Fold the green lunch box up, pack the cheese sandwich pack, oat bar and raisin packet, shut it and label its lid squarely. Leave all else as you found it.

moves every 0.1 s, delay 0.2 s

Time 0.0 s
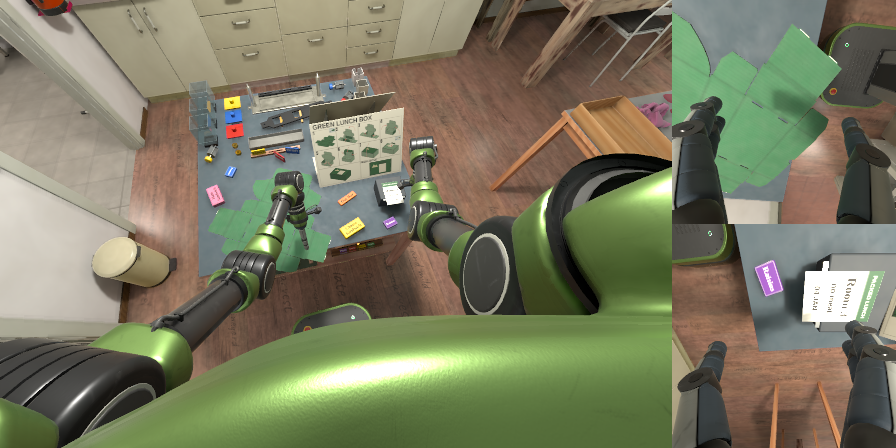C566 R577717376500600500475500597126t500425646i512574647m488574647e559635312 L467721345500600500525500403126t500575645i512426647m488426647e451637281

R499499499 L499499499
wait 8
R499498499502502500500t500501500i500499500m500499500 L499498500501498500500t500499500i500501500m500501500
R497498502509511498500t500509500i500491500m500491500 L493494511507490503500t500491500i500509500m500509500
R495498506516522497500t500512500i500488500m500488500 L486489523513481506500t500488500i500512500m500512500
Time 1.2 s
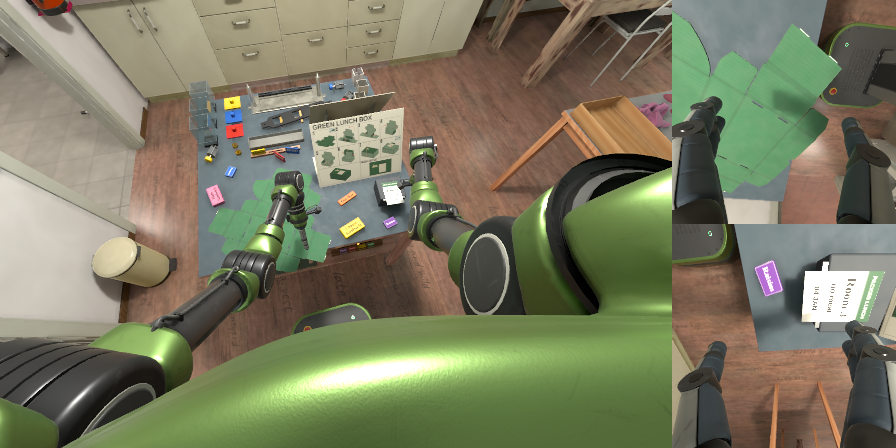C566 R577717377500600500475500597126t500425646i512574647m488574647e559635312 L467721345500600500525500403126t500575645i512426647m488426647e450637281

R493496508522532497500t500511499i500489499m500489499 L480483533518472508500t500489500i500511500m500511500
R493492509524538498500t500510499i500490499m500490499 L478479537520468508500t500489500i500511500m500511500
R492488506523541499500t500511500i500489500m500489500 L476476536520465506500t500489500i500511500m500511500
R492485503521542502500t500509501i500493501m500493501 L476474535519465504500t500489500i500511500m500511500
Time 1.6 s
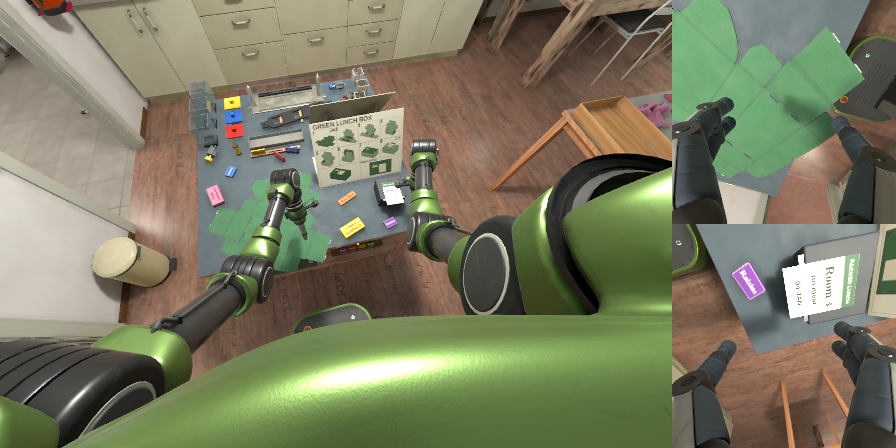C566 R576717379505599515497485599105t500438646i512560647m488560647e558639306 L463718353493599512543514411106t500562646i512439647m488439647e449639278

R490481498519543504500t500503500i500497500m500497500 L477472532519464502500t500489500i500511500m500511500
R489478493517543507500t500507500i500494500m500494500 L477470529518464500500t500497500i500502500m500502500
R486475488515543510500t500519499i500485500m500485500 L478468526518463498500t500485499i500511500m500511500
R484472483513543512500t500505500i500496500m500496500 L478465523517463496500t500500499i500501500m500501500
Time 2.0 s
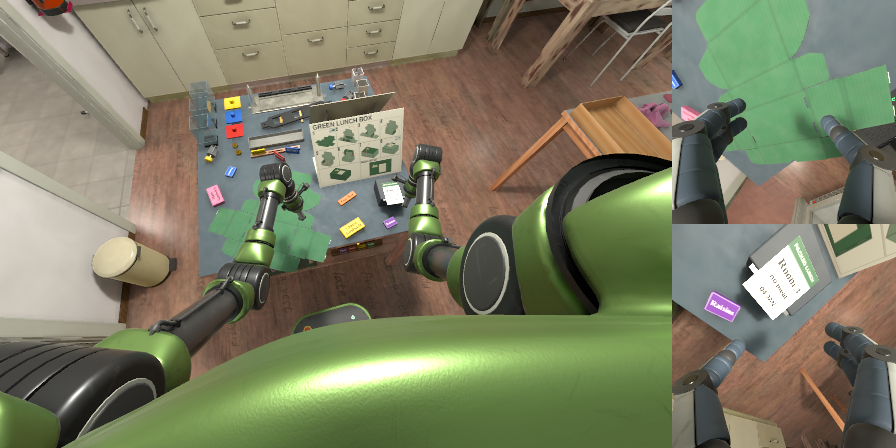C566 R573712381515593533539464585088t500447646i512552647m488552647e556644294 L456710364481594526571532438080t500549646i512452647m488452647e447641275

R481470478511543515500t500494500i500504500m500504500 L479464520517463494500t500486498i500512499m500512499
R478467474509543518500 L480462518517464492500t500503500i500499500m500499500
R474464470506542521500 L482461516517464490500
R470461467504541524500 L483460513516465488500i500496500m500496500
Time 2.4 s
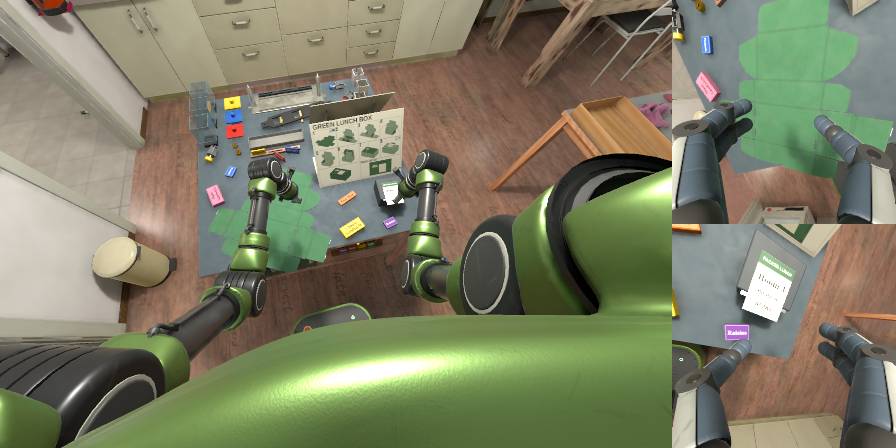C566 R569704377520590538576461552079t500452646i512548647m488548647e554648281 L449700372472590534590537477063t500540645i512459647m488459647e445643271

R465458463501539526500 L484458512516466485500
R461455460499536528500 L486457509516467483500
R458452458497533530500 L487455508516468482500
R458453459496529530500 L489456506516470481500
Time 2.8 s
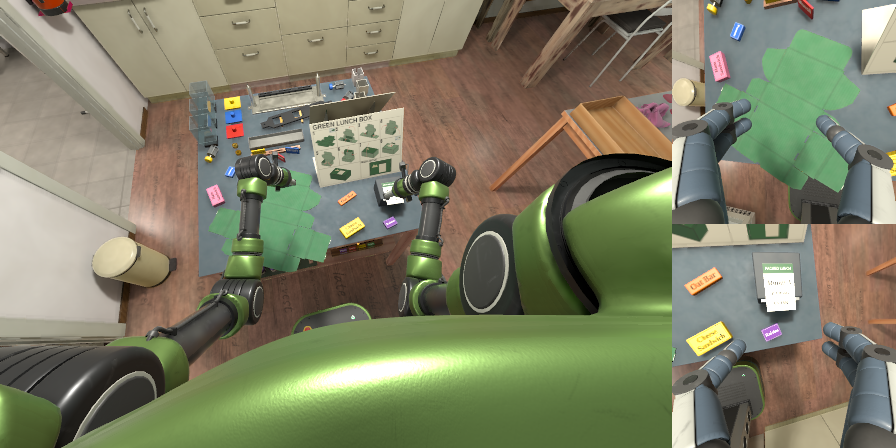C566 R559692367513593535598482511085t500448646i512551647m488551647e552651268 L444687377470588538595524518072t500545645i512456647m488456647e444644267

R469465469497520523500 L492467504512478485500
R482479481
hold
L500498500
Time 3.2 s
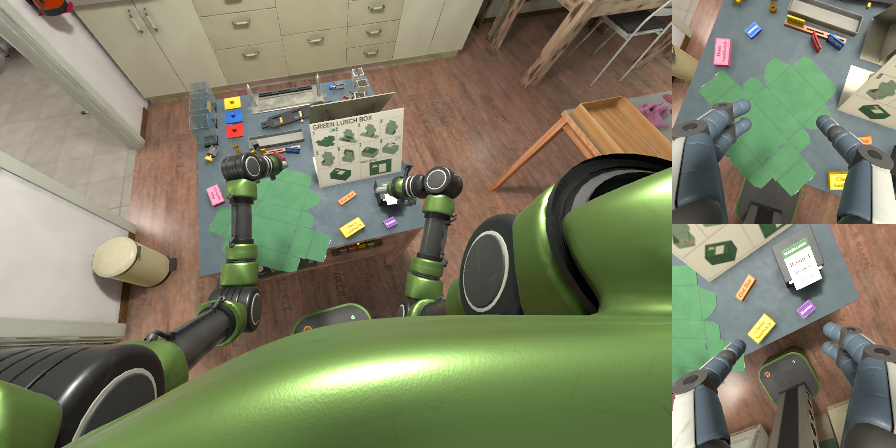C566 R547679356495595530598510482085t500448646i512551647m488551647e549651255 L441675380475587543588502548072t500545645i512456647m488456647e443646263

hold
R500500499
hold
hold
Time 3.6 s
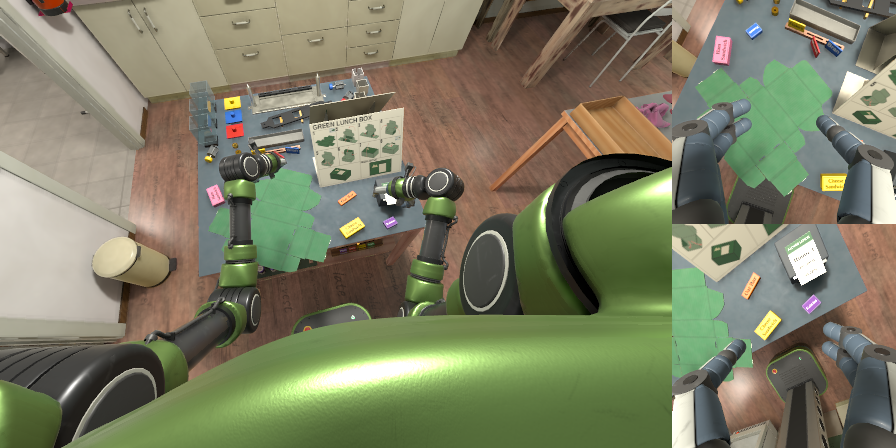C566 R546678355493595530597513480085t500448646i512551647m488551647e548651253 L441674380475587543586500550072t500545645i512456647m488456647e442646262

R499499498 L499498497
R499499497 L499498497
hold
hold
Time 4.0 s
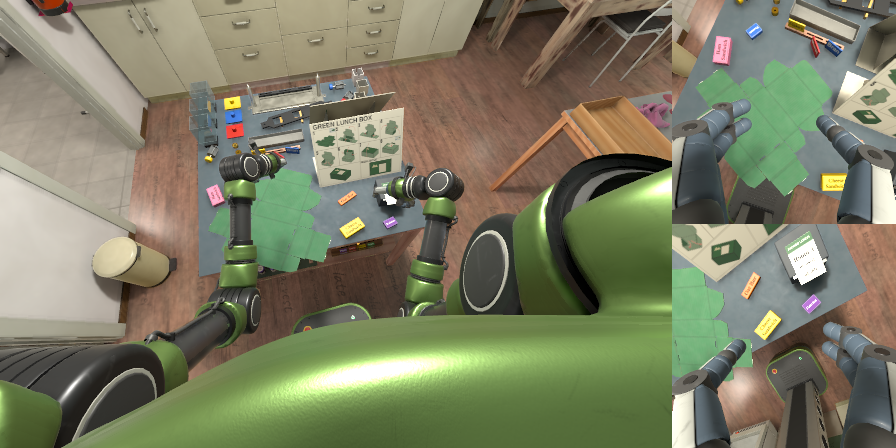C566 R546678355493595530597513480085t500448646i512551647m488551647e548651253 L441674380475586544587500550072t500545645i512456647m488456647e442646263

hold
hold
B502505500
B505513499
B510524499
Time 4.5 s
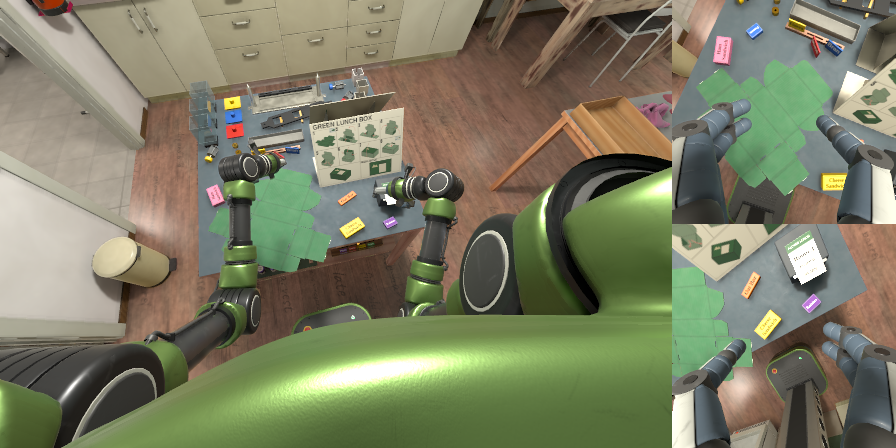C566 R546678354493595530597513480085t500448646i512551647m488551647e548650253 L440674379475586544587500550072t500545645i512456647m488456647e442646262

B514534498
B518544498
B521552497
R498499499 B523558497
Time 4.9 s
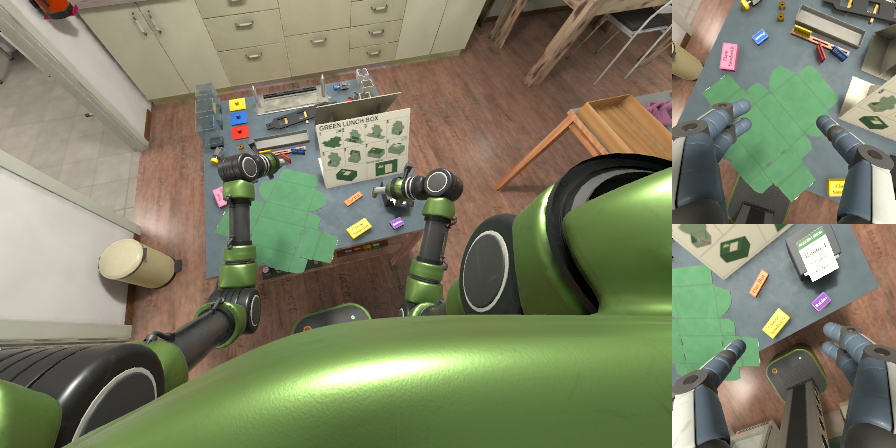C566 R544678354493595530597514480086t500448646i512551647m488551647e548650253 L439674380475586544587500550072t500545645i512456647m488456647e442646262

B524561497
B525564497
B526565497
B526564497
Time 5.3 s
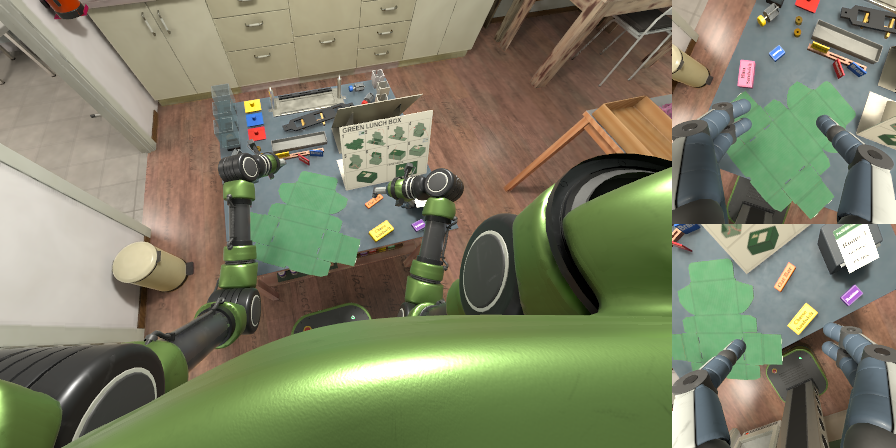C566 R546678354493595530597513480086t500448646i512551647m488551647e552650252 L440674379475587544587500550072t500545645i512456647m488456647e446646262

B525561497
B523557497
B521551497
B517543498
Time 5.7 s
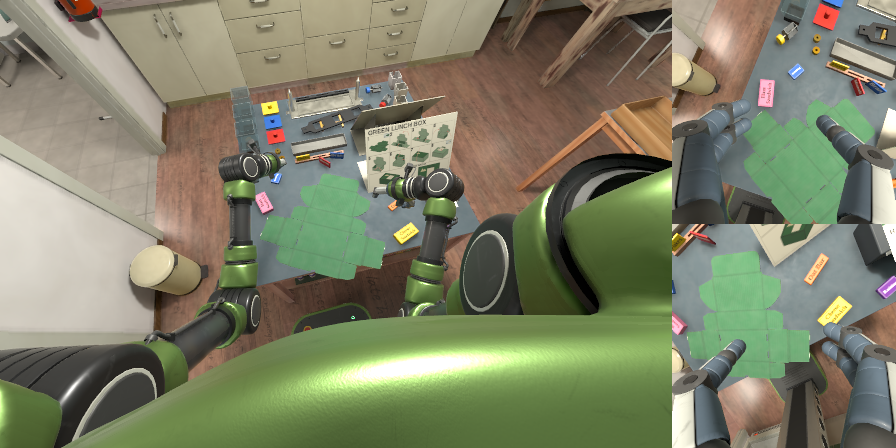C566 R546678354493595530597513480086t500448646i512551647m488551647e552650252 L441674379475587544587500550072t500545645i512456647m488456647e446646262

B514534498
B510524499
B506514499
hold
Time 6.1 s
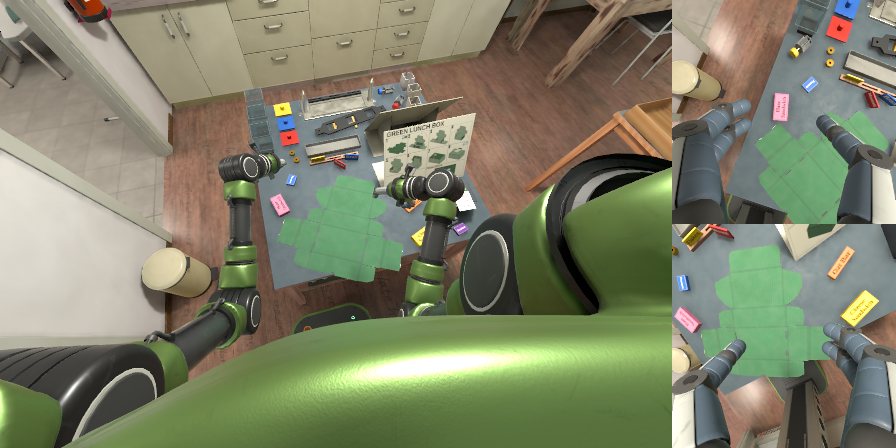C566 R547677354493595530597513480086t500448646i512551647m488551647e552650252 L441674379475587544587499550072t500545645i512456647m488456647e446646262

hold
hold
hold
hold
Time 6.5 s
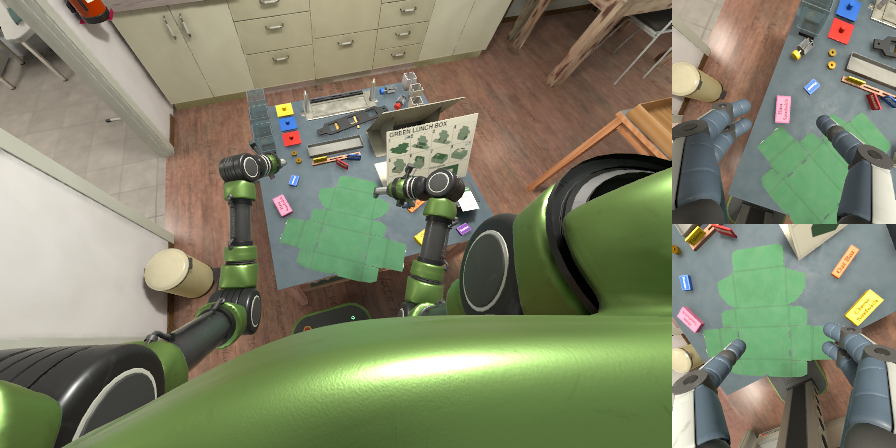C566 R547678354493595530597513480086t500448646i512551647m488551647e549650253 L441674379475587544587500550072t500545645i512456647m488456647e443646262

hold
hold
hold
hold
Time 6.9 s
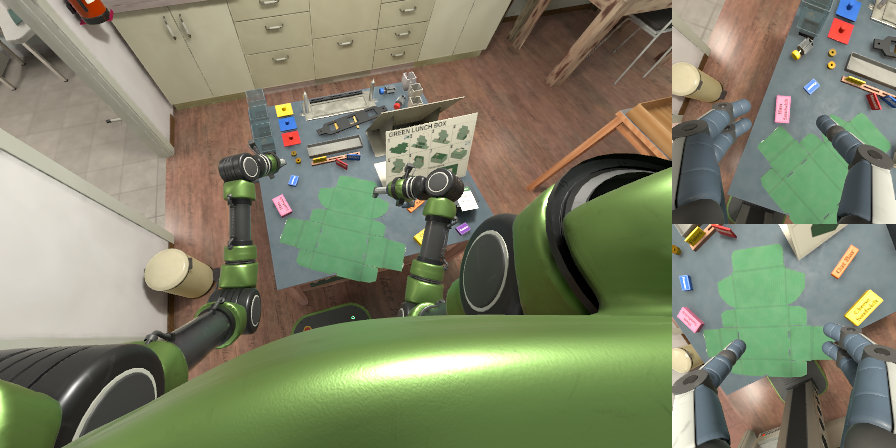C566 R546678354493595530597513480086t500448646i512551647m488551647e549650253 L440674379475587544587500550072t500545645i512456647m488456647e442646262

hold
R500500499 L500500499
R500504499e500504501 L500504499e500504501
R499509499e500510501 L499509499e500509501
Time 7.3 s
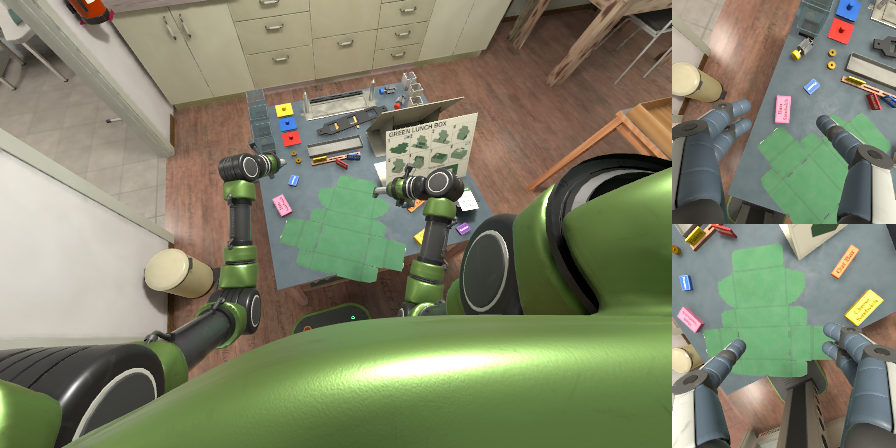C566 R546678354493595530597513480086t500448646i512551647m488551647e548650253 L440674379475586544587500550072t500545645i512456647m488456647e442646262

R499516499e500517501 L499516499e500517501
R500522499e500523501 L500522499e500523501
R500528499e500527500 L500528499e500527500
R500534499e500529499 L500533499e500529500
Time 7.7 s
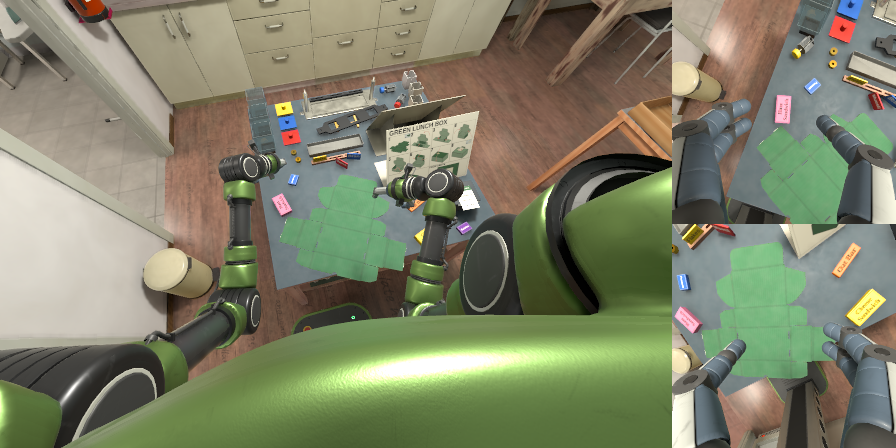C566 R546678354493595530597513480086t500448646i512551647m488551647e548650253 L440674379475586544587500550072t500545645i512456647m488456647e442645262

R500534499e500529499 L500534499e500530499
R500532499e500529500 L500532499e500529500
R500528499e500529501 L500529499e500529501
R500528499e500529501 L500528499e500529501
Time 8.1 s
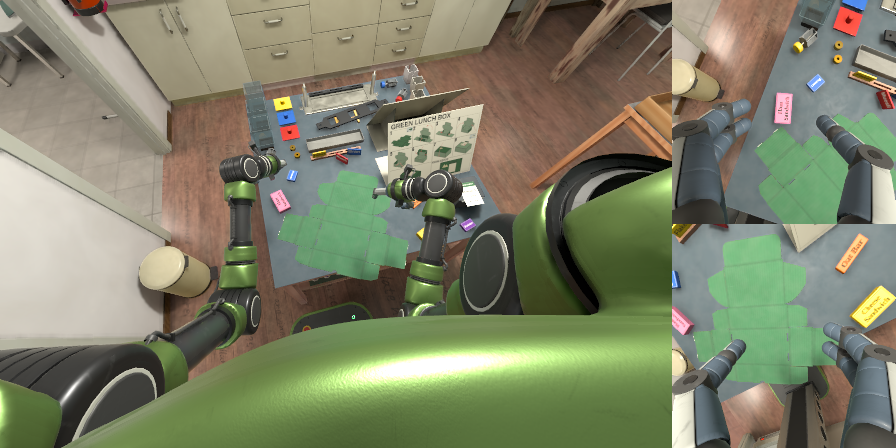C566 R546679354493595530597513480086t500448646i512551647m488551647e548649253 L440675379475586544587500550072t500545645i512456647m488456647e442645262

R500528499e500529501 L500528499e500529501
R500528499e500529501 L500527499e500529501
R500528499e500529501 L500528499e500529501
R500529499e500529500 L500529499e500529500
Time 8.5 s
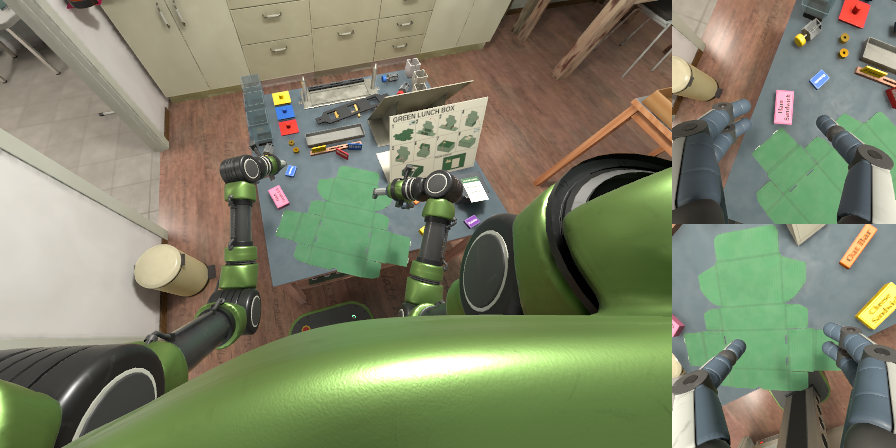C566 R546679354493595530597513480086t500448646i512551647m488551647e548649253 L440676380475586544587500550072t500545645i512456647m488456647e442645262

R500528499e500529501 L500528499e500529501
R500528499e500529500 L500528498e500529500
R500528498e500529500 L500528499e500529500
R500528499e500529500 L500528499e500529501
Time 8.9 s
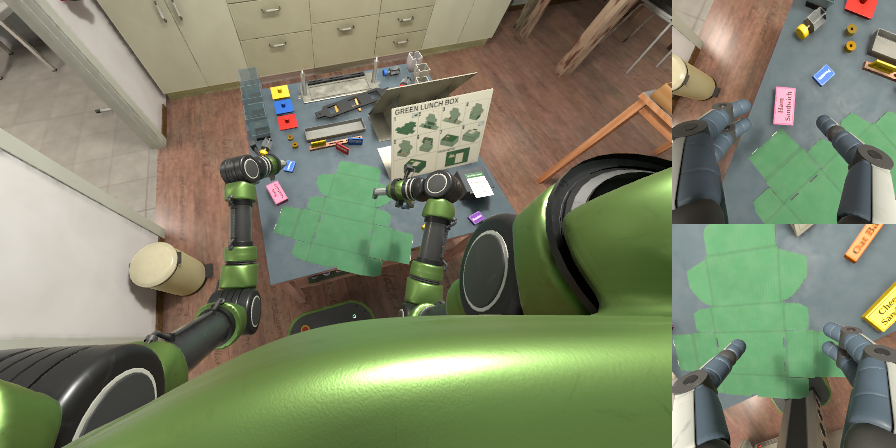C566 R546679354493595530597513480086t500448646i512551647m488551647e548649253 L440676380475586544587500550072t500545645i512456647m488456647e442645262

R500528499e500529501 L500528499e500529501
R500528499e500529501 L500528499e500529501
R500528499e500529501 L499528499e500529501
R499528499e500529501 L499528499e500529501
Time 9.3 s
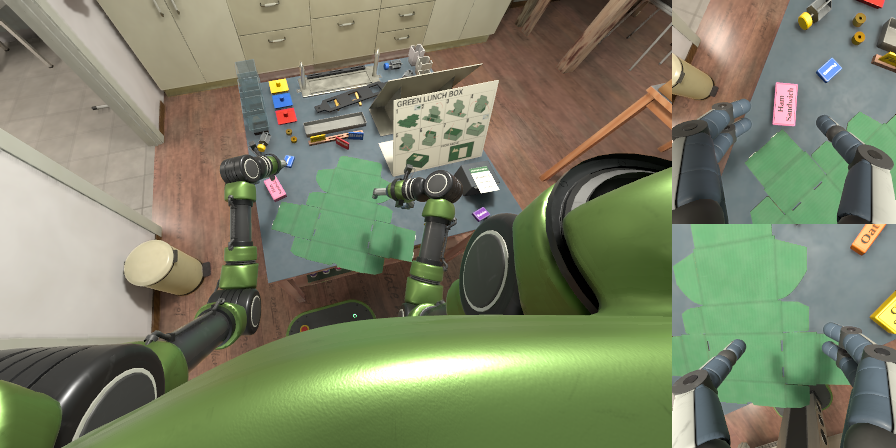C566 R546679354493595530597513480086t500448646i512551647m488551647e548649253 L440676380475586544587500550072t500545645i512456647m488456647e442645262

R499528499e500529501 L499528499e500529501
R500527499e500529501 L500527499e500529501
R500524499e500529502 L500523499e500529502
R500518499e501526502 L500518499e500525502
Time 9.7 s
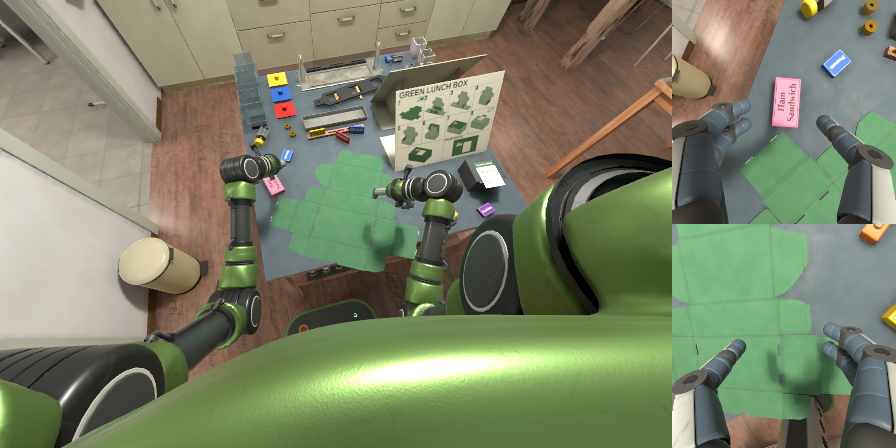C566 R546679354493595530597513480086t500448646i512551647m488551647e548649253 L440676379475586544587500550072t500545645i512456647m488456647e442645262

R500512499e501518502 L500511499e500517502
hold
R500502499 L500502499
hold
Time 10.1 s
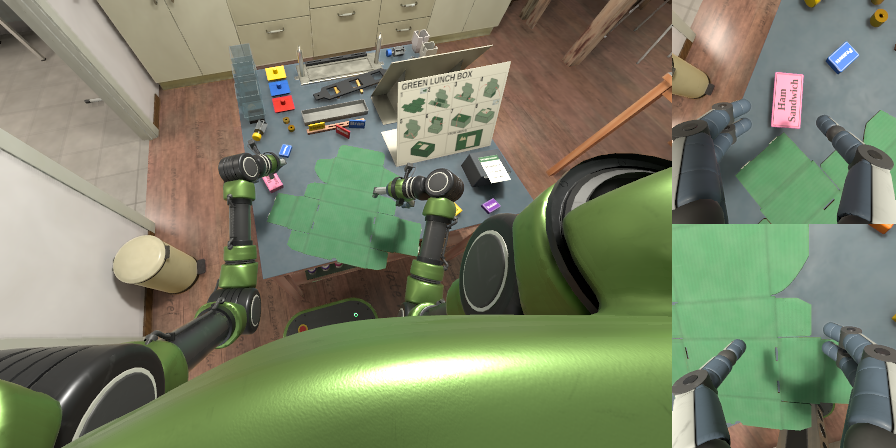C566 R546678354493595530597513480086t500448646i512551647m488551647e548650253 L440674379475587544587500550072t500545645i512456647m488456647e442646262

hold
L500513502
L500526506500499500500
L501536509
L501538509
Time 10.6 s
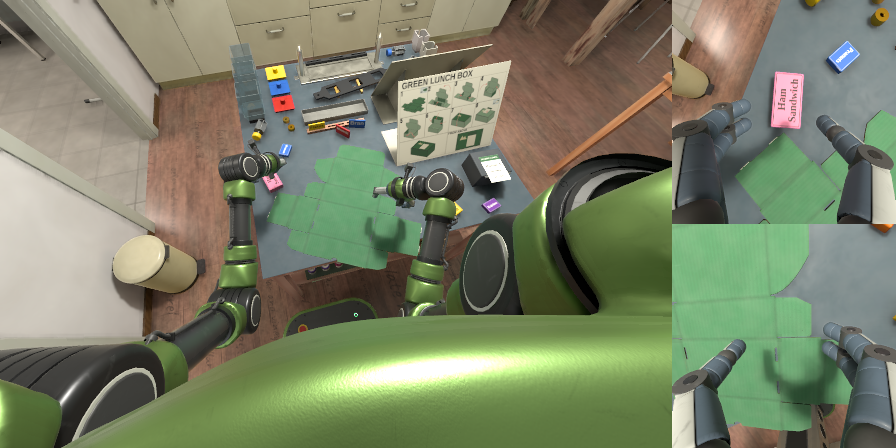C566 R546678354493595530597513480086t500448646i512551647m488551647e548650253 L440674380475586544587500550072t500545645i512456647m488456647e442646262

L500529506
L500517503
hold
hold
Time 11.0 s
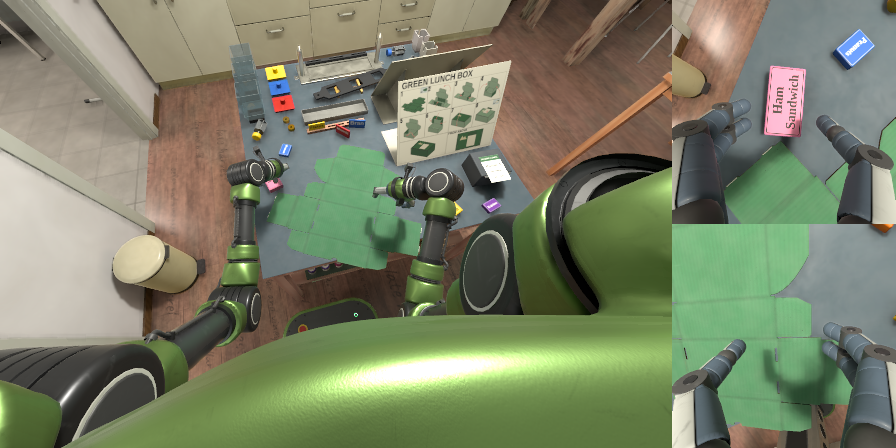C566 R546678354493595530597513480086t500448646i512551647m488551647e548650253 L441685382475587543586500551072t500545645i512456647m488456647e442646263

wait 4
L500500500
hold
hold
hold
L498510502
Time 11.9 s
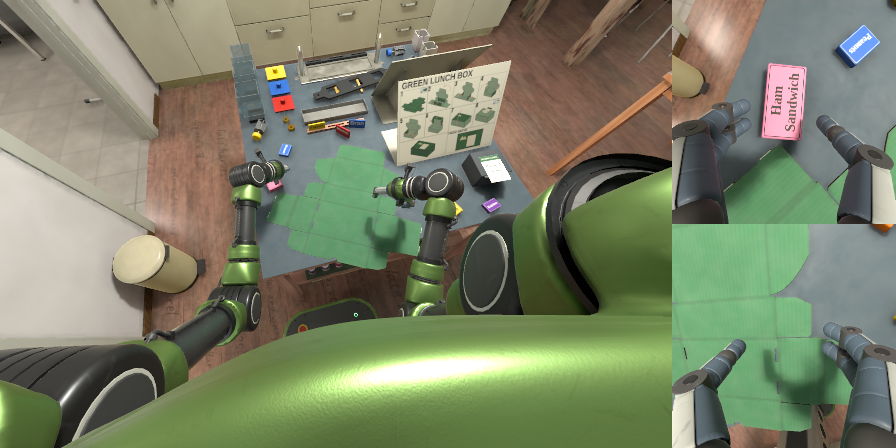C566 R546678354493595530597513480086t500448646i512551647m488551647e548650253 L441687383475587543586500551072t500545645i512456647m488456647e442646264

L497520504500499500500
L497527504
L497527504
L498520502
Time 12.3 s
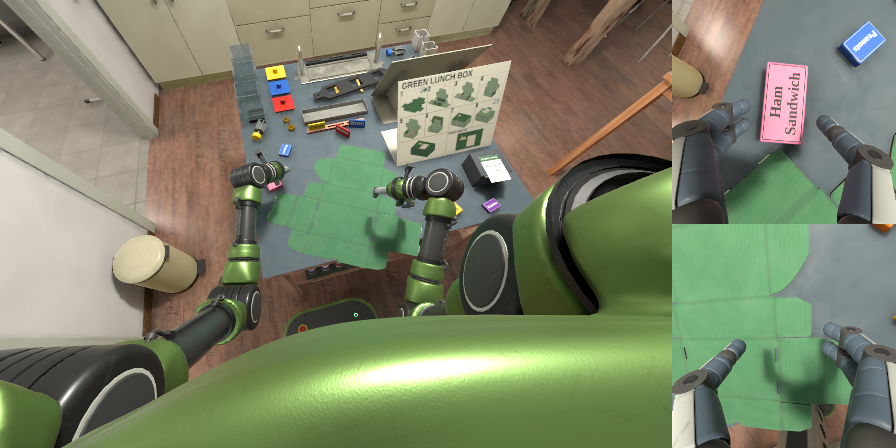C566 R546678354493595530597513480086t500448646i512551647m488551647e548650253 L440690384475587543586500551072t500545645i512456647m488456647e442646264

hold
hold
hold
hold
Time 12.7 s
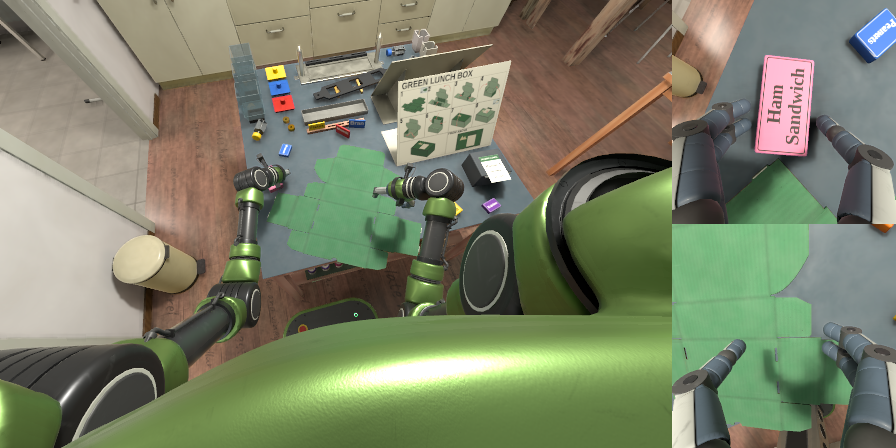C566 R546678354493595530597513480086t500448646i512551647m488551647e548650253 L439696385474586543586500552072t500545645i512456647m488456646e442645266

Lt500496500i500504500m500504500
Lt500488500i500512500m500512500
Lt500488500i500512500
Lt500495500i500505500m500512501
L501502499t500496500i500504500m500505501
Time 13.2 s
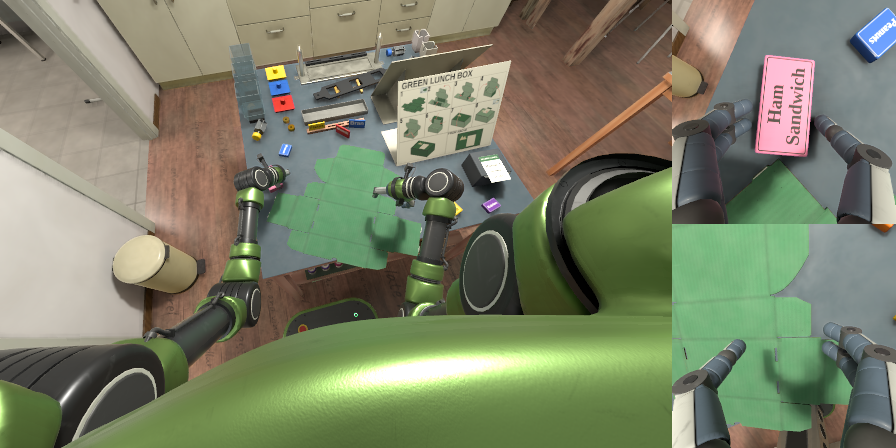C566 R546678354493595530597513480086t500448646i512551647m488551647e548651253 L439696385474586543586501552066t500541646i512460647m488457646e442645266

Li500503500m500505500
hold
hold
hold
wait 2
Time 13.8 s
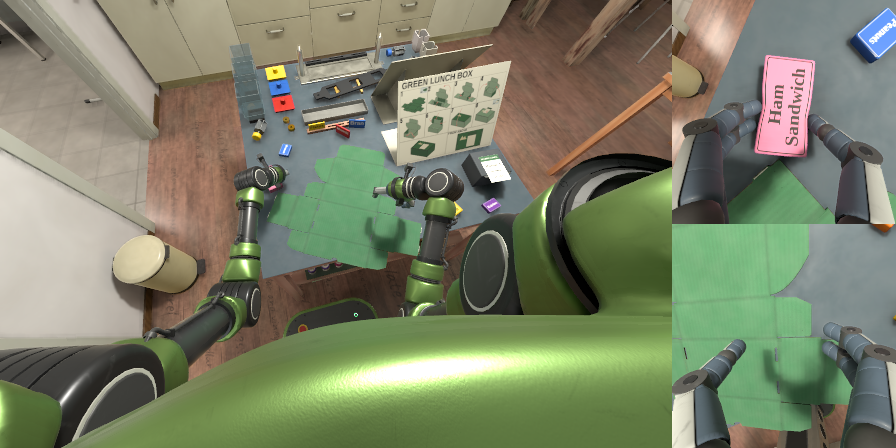C566 R546678354493595530597513480086t500448646i512551647m488551647e548650253 L439696385474586543586501552050t500532645i512468646m488461646e442645266

Lt500498499i500502499m500502500
Lt500497499i500503499
hold
Li500502500
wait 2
L495502508500501499500
L490502519500502499500
L485502528500503499500
L482502532t500498500m500502501
L481502533501503499500
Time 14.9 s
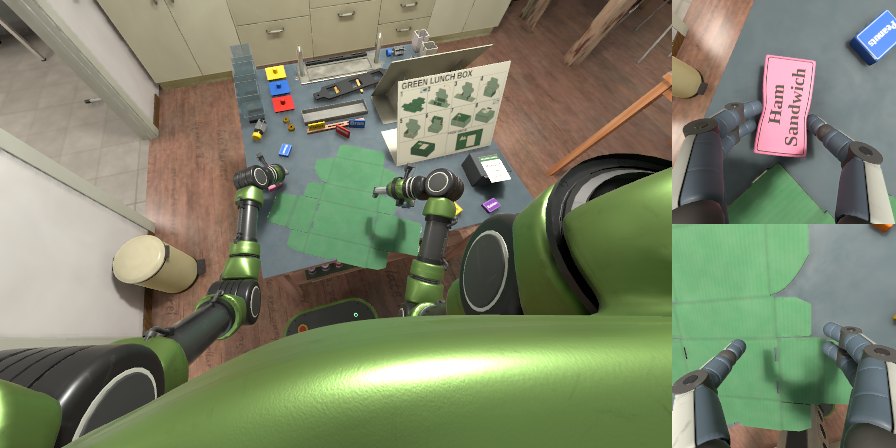C566 R546678355493595530597513480086t500448646i512551647m488551647e548651254 L438696387474587543586501551049t500531645i512469647m488462646e442644268

L480502533501503499500i500503500
L481502533501503500500t500498500m500501501
L481502533501503500500
L481502533501503500500t500498500m500501501
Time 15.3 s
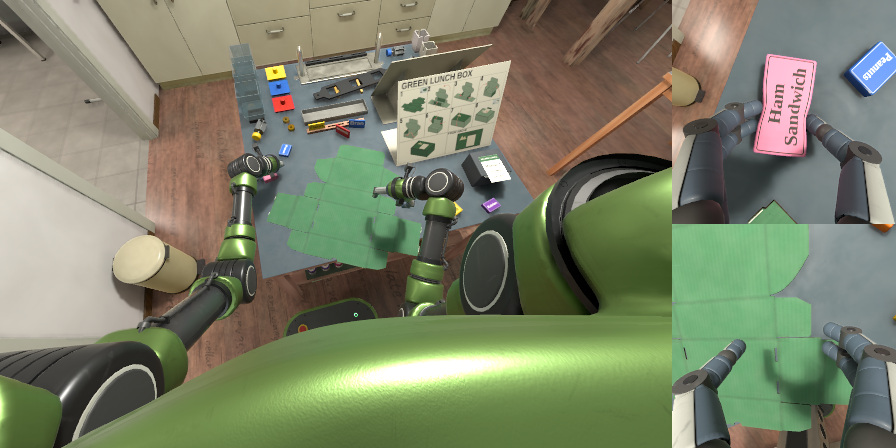C566 R546678354493595530597513480086t500448646i512551647m488551647e548651253 L433696398475587543587500549047t500531645i512469647m488464646e439639279

L481502533500503499500t500498500i500503500
L482502530500503499500
L484502527t500498500
L488502520501502499500
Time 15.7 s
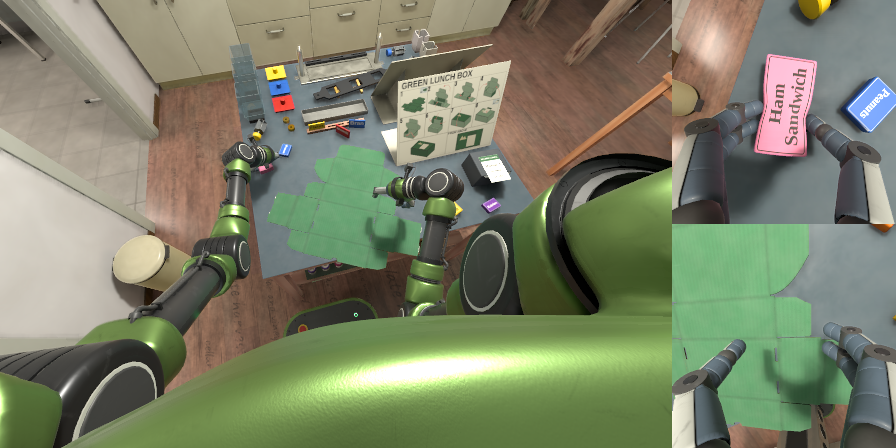C566 R546678354493595530597513480086t500448646i512551647m488551647e548651253 L428696408476586544589501546045t500530645i512469647m488466646e436631291

L491502514501502499500
L494502507
hold
Lt500499500
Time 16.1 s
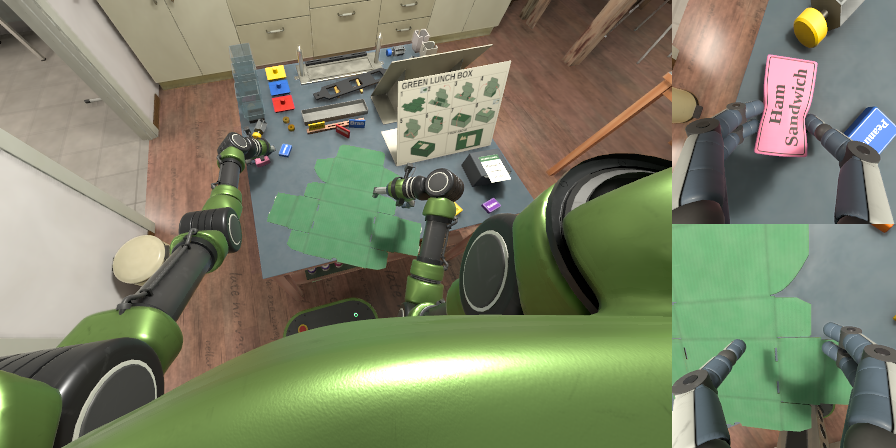C566 R546678354493595530597513480086t500448646i512551647m488551647e548650253 L424696416477587545590500544044t500530645i512470647m488466646e433620302

L499502499
hold
hold
hold
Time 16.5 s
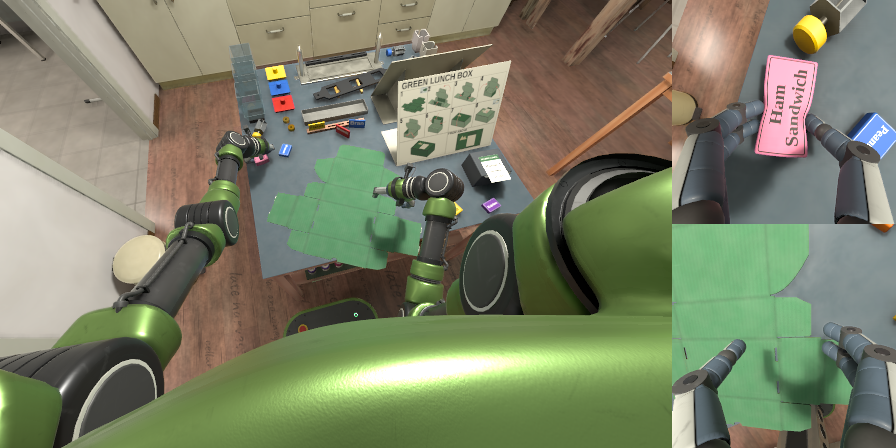C566 R546678354493595530597513480086t500448646i512551647m488551647e548650253 L423696417478586545590500544044t500530645i512470647m488466646e432618304

Lt500501500i500501500m500498501
Lt500506500i500495500m500495501
Lt500512500i500489500m500492501
Lt500512500i500488500m500491501
Lm500490501
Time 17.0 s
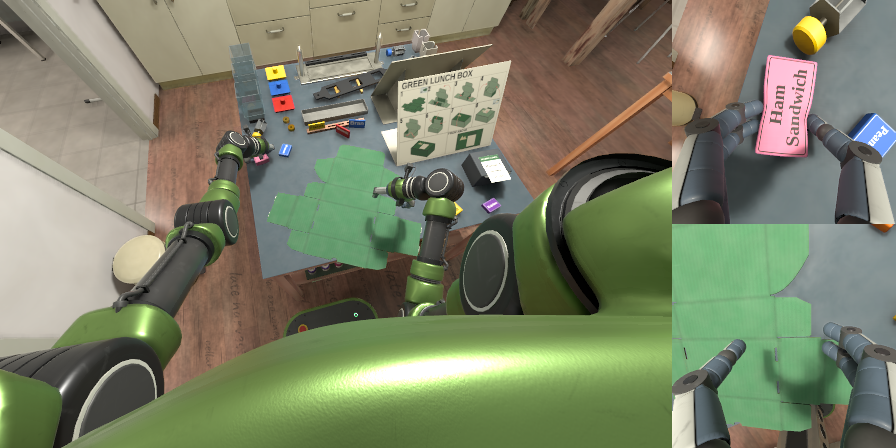C566 R546678354493595530597513480086t500448646i512551647m488551647e548650253 L423696417478586545590500544050t500533645i512468647m488466646e432618304

Lm500489501
Lm500488501
Lm500488501
L500497496m500489501
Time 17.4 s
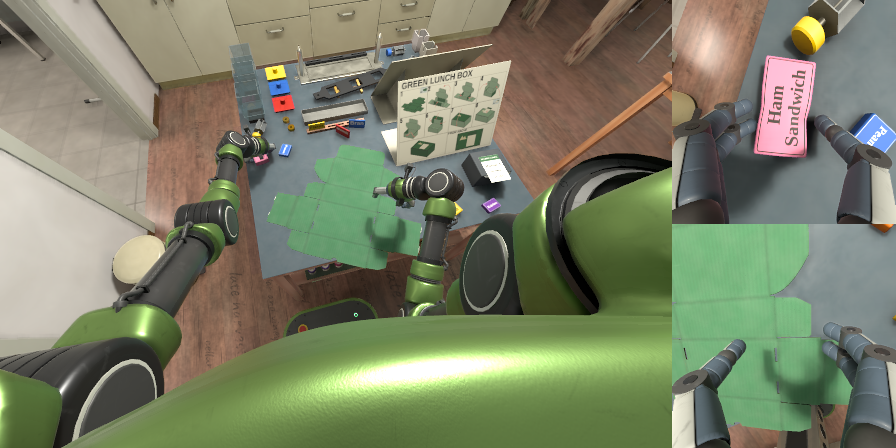C566 R546678354493595530597513480086t500448646i512551647m488551647e548650253 L423696417478586545590500544067t500543645i512458647m488462646e432618304

L501488495
L501476493m500493500
L502465493m500501500
L503457491m500505500
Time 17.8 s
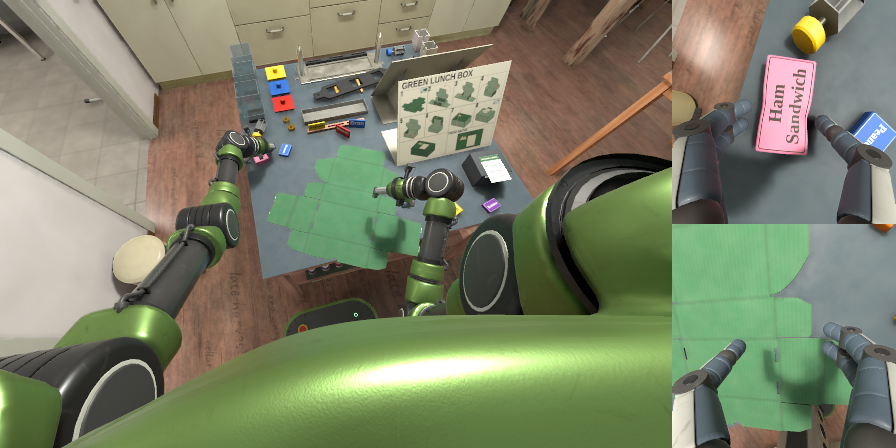C566 R546678354493595530597513480086t500448646i512551647m488551647e548650253 L423695416478587545590500544072t500544645i512457647m488451647e432619302

L504453491m500506500
L503458492
L502472494
hold
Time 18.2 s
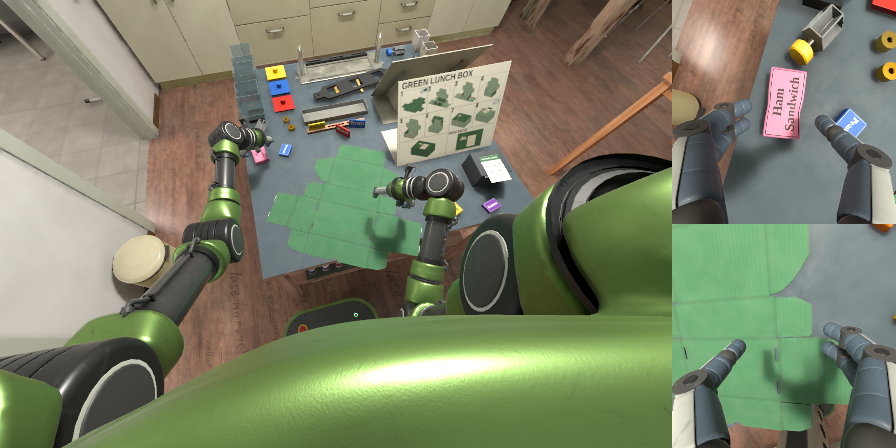C566 R546678354493595530597513480086t500448646i512551647m488551647e548650253 L424682414479586545590500543070t500544645i512457647m488455647e433626296

hold
hold
hold
hold
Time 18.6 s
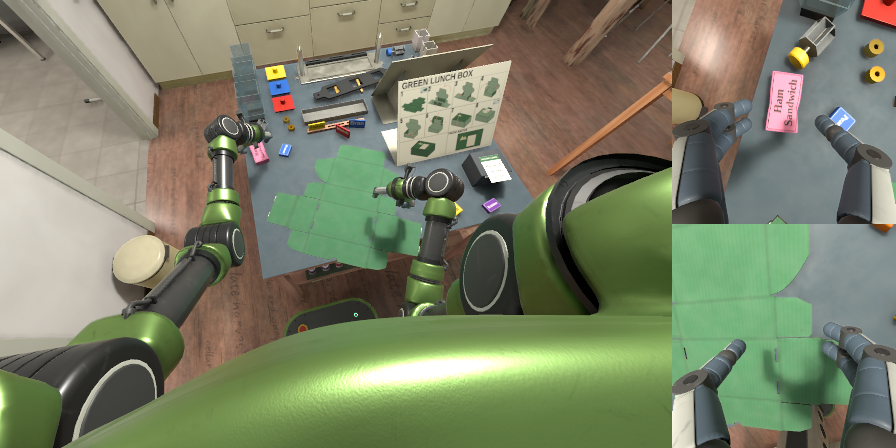C566 R546678354493595530597513480086t500448646i512551647m488551647e548650253 L425677413478587545590500543070t500544645i512457647m488456647e434627294

Lt500505501i500495501m500496501
Lt500515503i500485502m500486502
Lt500523502i500477501m500476501
Lt500522499i500479499m500476498
Lt500517497i500483497m500483497
Li500490498m500492498
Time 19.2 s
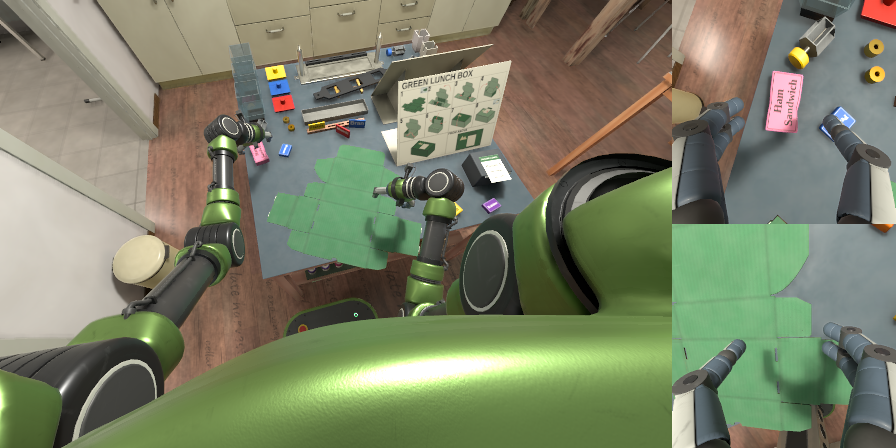C566 R546678354493595530597513480086t500448646i512551647m488551647e548650253 L425677413478587545590500543098t500558648i512443649m488443649e434627294

hold
hold
R500499498 L525499498500509498500t500496500i500504500m500505500
L550499498500518495500t500488500i500512500m500513500
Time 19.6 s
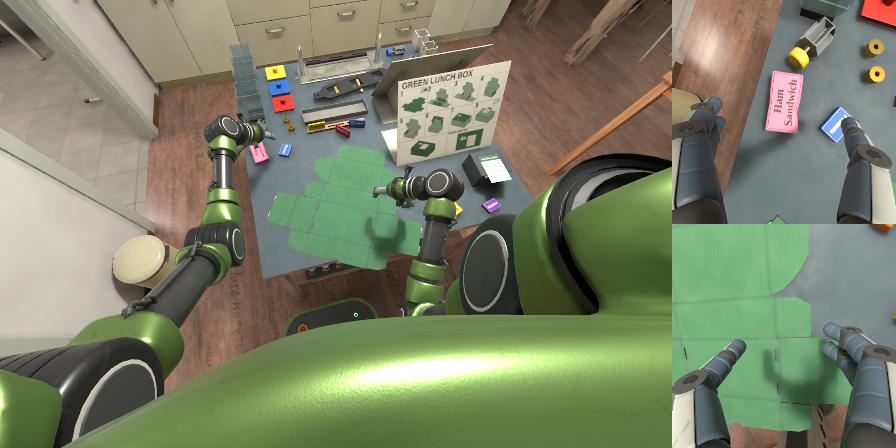C566 R546678354493595530597513480086t500448646i512551647m488551647e548650253 L425677413478587545590500543126t500575645i512426647m488426646e434627294

R501499498 L572498497499526493500t500488500i500512500m500512500
R502500500 L581498497499529492500t500489500i500511500m500511500
R502500501500501500500 L583498497499530492500t500489500i500511500m500511500
R502500502 L584499496500530491500t500499500i500500499m500501500
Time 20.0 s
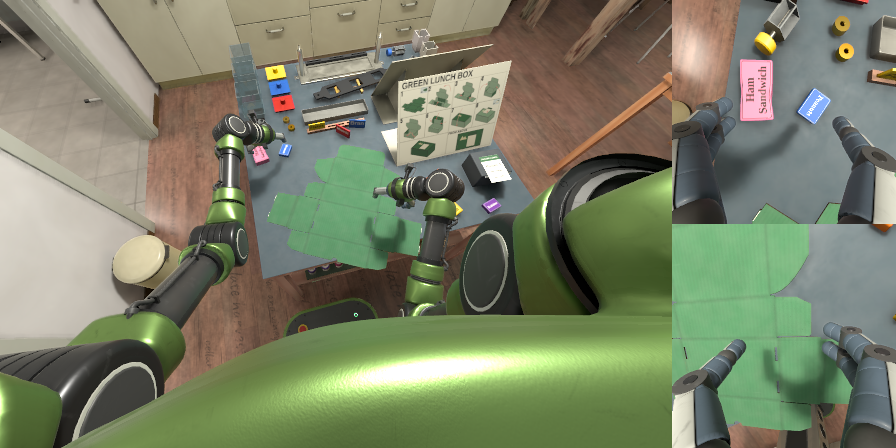C566 R546677354493595530597513480086t500448646i512551647m488551647e549650253 L436677413488587547595497531110t500564646i512437647m488438647e436627295

R502500502 L584498497500530491500t500497500i500501500m500502500
R502500502 L583499496500530491500t500496500i500504500m500504500
R502500502 L579498497500528492500t500496500i500505500m500504500
R501500502 L574499497501526493500t500496500i500504500m500504500
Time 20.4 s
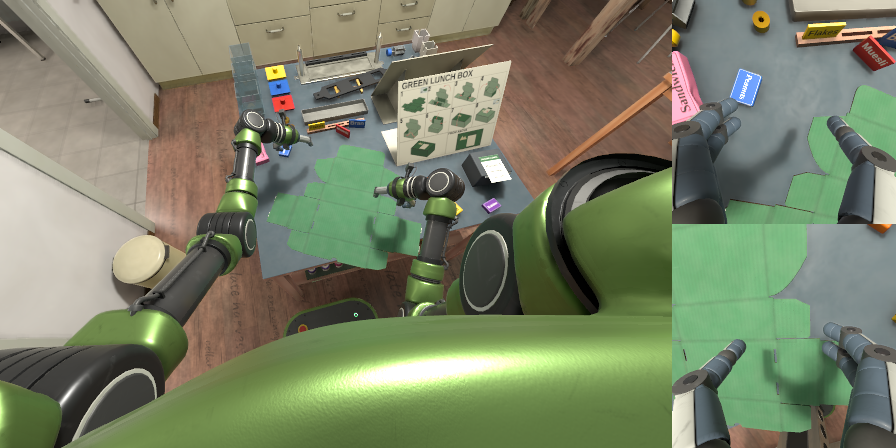C566 R547678355493595530597513479086t500448646i512551647m488551647e548650253 L466677412513588546599487495097t500557646i512443647m488444647e441623300

L559498497502521494500t500498500i500501500m500501500
L538498497t500497500i500502500m500502500
Lt500499500i500501500m500501500
Lt500498500i500502500m500502500
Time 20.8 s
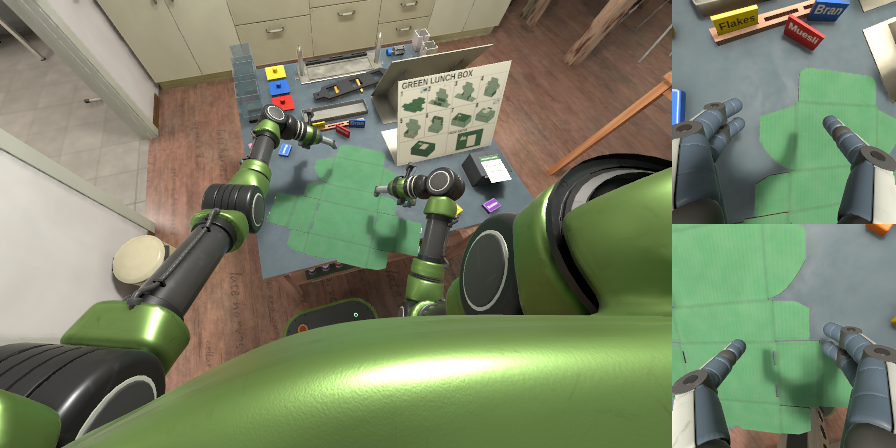C566 R547678355493595530597513479086t500448646i512551647m488551647e548651254 L488677412531585541593481469088t500553646i512447647m488448647e448611310

Lt500500499m500501500
R500499499 Lm500500499
Lt500501500m500499500
Lm500499500 B497502500
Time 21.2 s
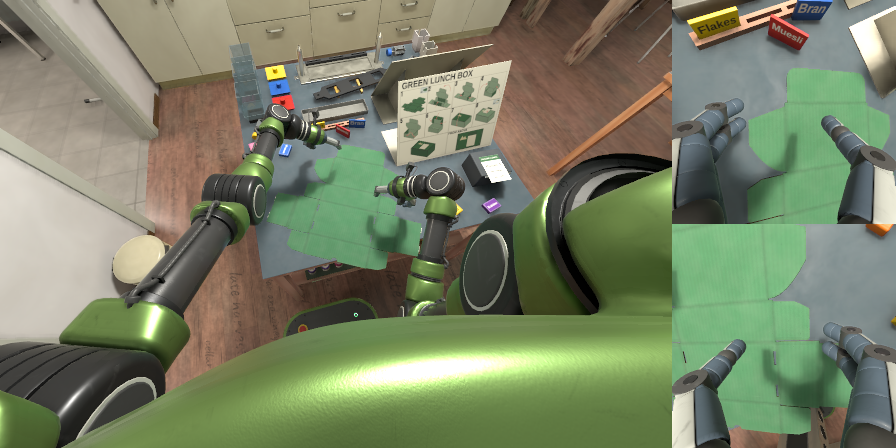C566 R547678355493595530597513479086t500448646i512551647m488551647e549651254 L491677412534585541592480466085t500551646i512449647m488450647e450606312

B487508500
B474516501
B461523501
B453528501
B449531501
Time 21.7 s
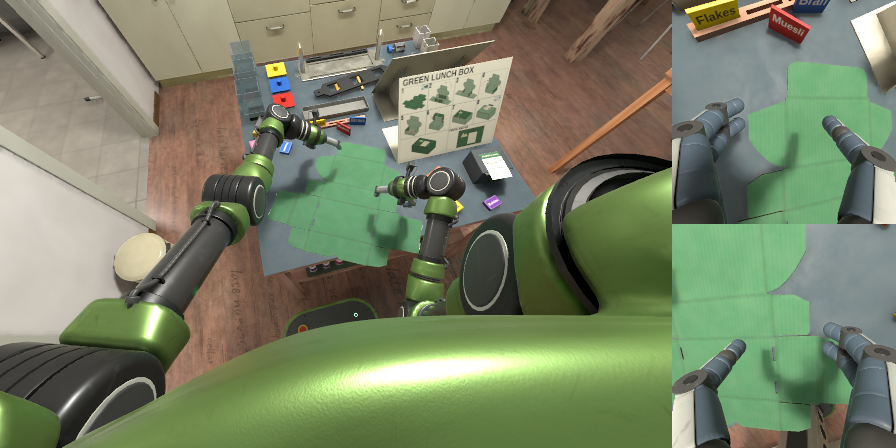C566 R547679354493595529597513479086t500448646i512551647m488551647e548650251 L490678410534585540592480466086t500552645i512449647m488449646e449607309

B450530502
B456526502
B466520501
B479513500
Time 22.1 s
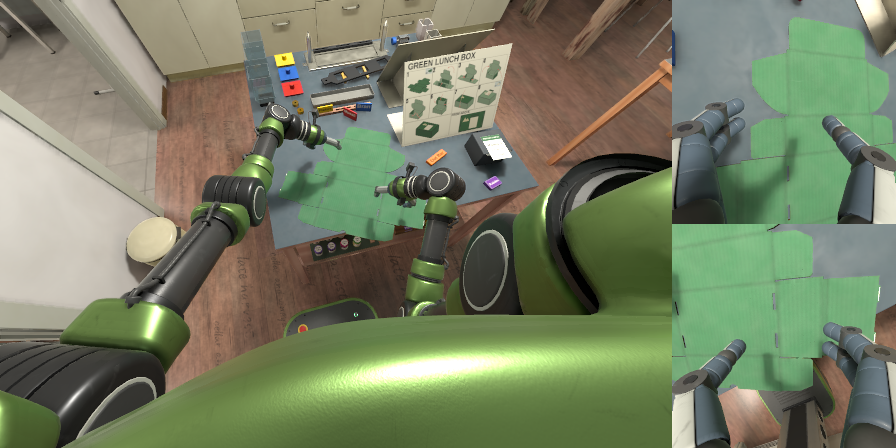C566 R547678356493595530597513480086t500448646i512551647m488551647e549651255 L491677412534585541592480466086t500552645i512449647m488449646e450607313

hold
hold
hold
hold
